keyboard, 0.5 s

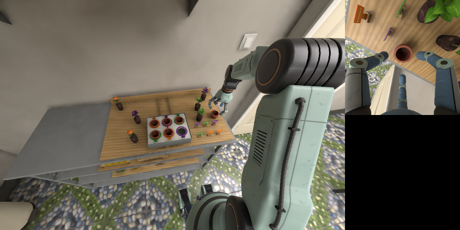R 295 564 491, -1 100 -1, -23 0 97, 70, tips 0 -43 147, 37 22 146, -37 21 147. Base. Camera 668, 0 79 61, 100 0 0

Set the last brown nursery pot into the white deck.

> d4 f24 w1 q1
